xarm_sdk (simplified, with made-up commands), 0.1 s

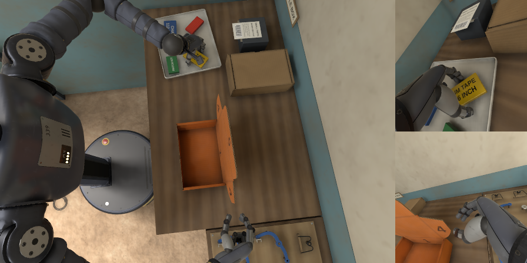R 578 -259 183, 13 81 -57, 99 -17 0, 22, tips 15 28 124, 23 65 125, 6 65 125, -10 40 66, -21 39 60. L 529 393 18, 0 1 -100, -67 -74 -1, 74, tips 15 -2 125, 24 -91 126, 6 -91 125, -10 -40 66, -21 -39 60. Base. Camera 474 -149 902, 3 23 -97, 99 -12 0
right.set_servo_cartesian([578.3, -259.2, 183.3, -179.7, -55.0, 80.2])
right.set_gripper_position(199)
right.move_thumb(15.0, 27.9, 124.4)
right.move_index(23.5, 65.2, 125.3)
right.move_middle(6.5, 65.5, 125.1)
right.move_ring(-10.4, 40.1, 66.1)
right.move_little(-21.3, 38.9, 59.7)
left.set_servo_cartesian([529.0, 392.8, 18.4, -179.5, 0.1, -42.3])
left.set_gripper_position(651)
left.move_thumb(14.8, -2.4, 124.6)
left.move_index(23.7, -91.0, 125.5)
left.move_middle(6.2, -91.0, 125.5)
left.move_ring(-9.7, -40.3, 66.1)
left.move_little(-21.4, -39.1, 59.7)
base.move(0.0, 0.0, 0.0)

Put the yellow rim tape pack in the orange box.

right.set_servo_cartesian([578.4, -259.0, 183.2, -179.7, -55.0, 80.2])
right.set_gripper_position(201)
right.move_thumb(15.2, 28.3, 124.5)
right.move_index(23.6, 65.3, 125.3)
right.move_middle(6.4, 65.4, 125.2)
right.move_ring(-10.5, 40.2, 66.1)
right.move_little(-21.0, 38.8, 60.0)
left.set_servo_cartesian([528.3, 392.4, 16.8, -179.7, 0.1, -42.3])
left.set_gripper_position(628)
left.move_thumb(14.9, -6.5, 124.6)
left.move_index(23.7, -87.0, 125.5)
left.move_middle(6.2, -87.2, 125.6)
left.move_ring(-9.7, -40.3, 66.2)
left.move_little(-21.1, -39.1, 60.2)
